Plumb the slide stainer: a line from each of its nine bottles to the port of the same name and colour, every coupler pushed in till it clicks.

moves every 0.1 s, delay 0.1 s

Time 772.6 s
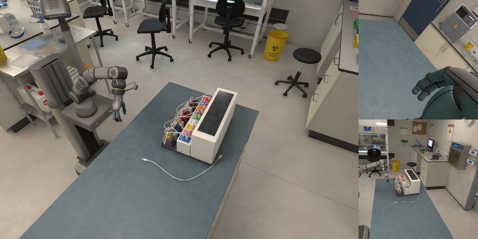C546 R422695443508600497470500405040t513513604i520566605m506566605e363682507

R504516497
R508533494
R512548491
R516563489
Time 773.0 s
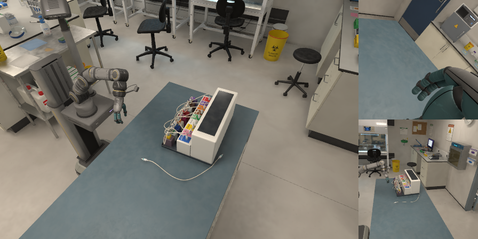C546 R423699442508600497470500405040t513513604i520566605m506566605e363681508

R519573488
R521578487
R521580487
R521580486
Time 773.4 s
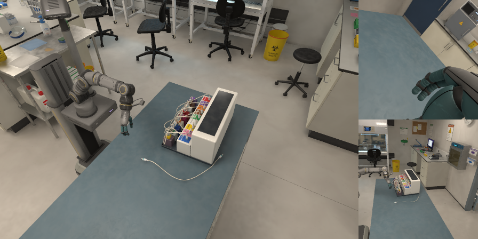C546 R428717439508600498470500405040t513513604i520566605m506566605e364683506

R520580487
R519576487e524533489
R518570488
R515556490
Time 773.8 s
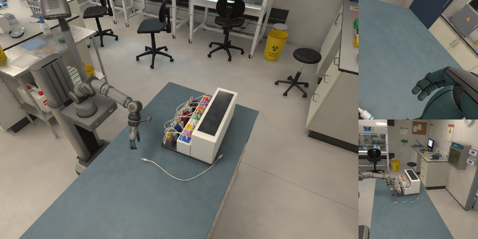C546 R435746434508600498470500405040t513513604i520566605m506566605e370691502

R511541493
R506523496
hold
R500503499
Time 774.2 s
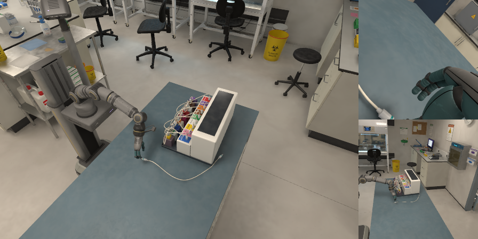C546 R440761431508600498470500405040t513513604i520566605m506566605e376700499

hold
hold
hold
R501504500t500506500i500495500m500495500
R504509500m500490500
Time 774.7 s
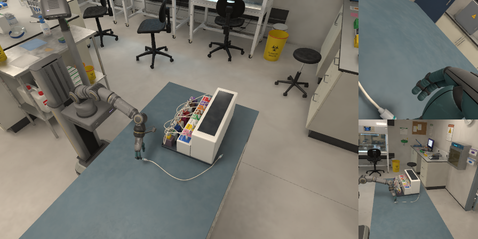C546 R440762431508600497470500405040t513513604i520566605m506566605e376701499

R507517500500499500500m500496500
R508522500t500504500i500496500m500495500
R507524500t500504500i500496500
R505523500i500496500
